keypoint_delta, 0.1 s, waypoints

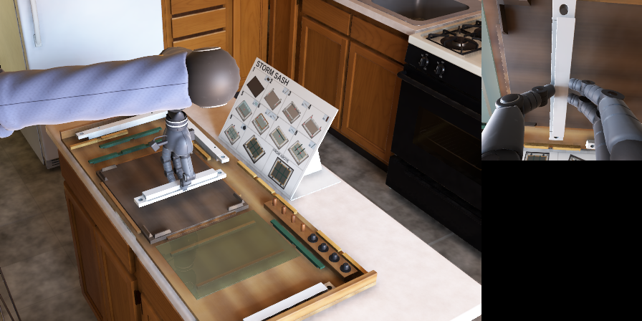R -164 1065 1539, 1 100 -1, -53 1 85, 21, tips 0 -23 176, 15 20 178, -15 20 177. Base. Camera 1150, 0 54 84, 100 -1 0

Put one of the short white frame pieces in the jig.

R473499544490501512506500488t500516494i500488496m500488496 B500501500
